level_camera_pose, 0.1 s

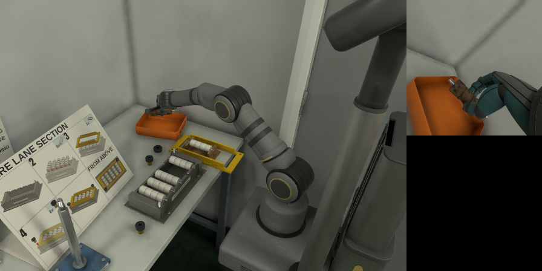R -156 715 1177, -9 94 33, -21 -34 91, 23, tips 13 22 104, 20 57 105, 6 57 105. Base. Camera 1582, 2 58 82, 100 -3 0
R461679544491594533479466591023t500500500i500500500m500500500 B500500500

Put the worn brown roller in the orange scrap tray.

R460683551489593536473463589008t502522492i499490497m499487495
